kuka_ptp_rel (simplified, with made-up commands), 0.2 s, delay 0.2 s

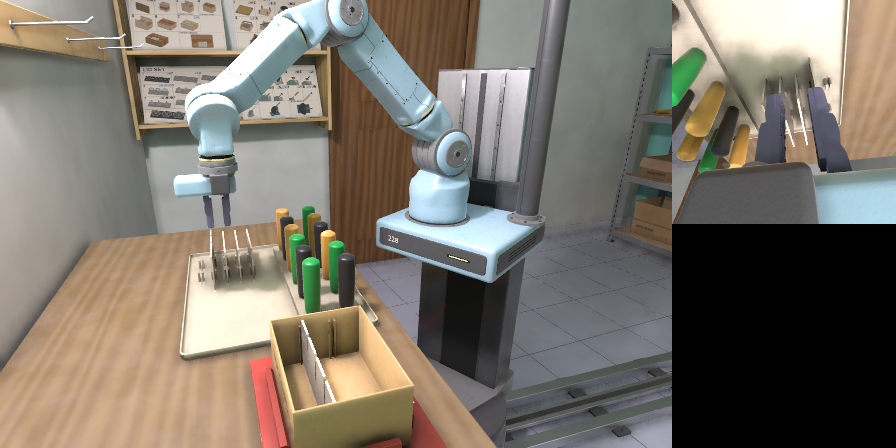R joints 21 39 11 90 -25 60 -84, 605 -138 175, 1 0 -100, 87 -50 0, 18. Torso joints 515. Camera 996 536 427, -68 -66 -33, -69 72 -2

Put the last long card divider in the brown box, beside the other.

PTP_REL {A1 3.61, A2 1.39, A3 -0.16, A4 -0.57, A5 0.08, A6 -0.99, A7 -3.35}
